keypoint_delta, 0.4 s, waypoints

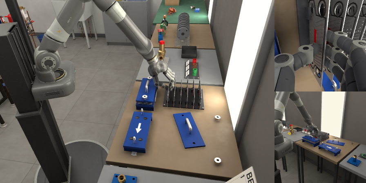R 144 718 1060, 47 88 -9, 86 -48 -17, 1, tips 0 -13 175, 30 12 178, 0 11 178, -30 11 178. Base. Camera 1647, -3 58 82, 100 5 0

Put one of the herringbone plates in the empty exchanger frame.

R500451497502499500494504501t500507497i500498499m500498499r500497499 B500500500
